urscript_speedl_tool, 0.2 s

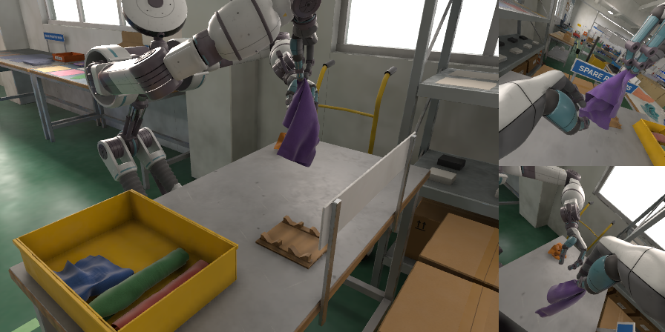R 160 212 1138, 0 100 0, 40 0 92, 0, tips 18 49 153, 26 62 154, 5 62 154. L 171 351 1249, -35 55 -76, -91 0 42, 24, tips 21 -35 153, 30 -80 154, 6 -80 154. Base. Camera 1465, 0 42 91, 100 -1 0

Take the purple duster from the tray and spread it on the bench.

speedl(in_tool([0.000, 0.000, 0.000, 0.00, 0.00, 0.00]), a=5) # right
rq_move(255) # right
set_thumb([0.000, 0.000, 0.000]) # right
set_index([0.000, 0.000, 0.000]) # right
set_middle([0.000, 0.000, 0.000]) # right
speedl(in_tool([0.071, 0.045, 0.082, 0.22, 0.12, -0.15]), a=5) # left
rq_move(203) # left
set_thumb([0.000, 0.000, 0.000]) # left
set_index([0.000, 0.000, 0.000]) # left
set_middle([0.000, 0.000, 0.000]) # left
set_base([0.000, 0.000, 0.00])
